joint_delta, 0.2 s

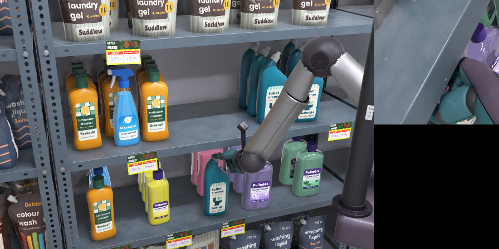R joints -91 53 1 101 70 -47 63, 194 591 223, 17 90 -39, 90 -31 -32, 8, tips 25 30 124, 16 61 125, 7 45 62, -10 43 56, -22 42 51. Torso joints 917. Camera -956 140 898, 82 41 -41, 44 -90 0

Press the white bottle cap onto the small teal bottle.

R500506500498497500505492t496537483i507465480m500500500r500500500l501499501
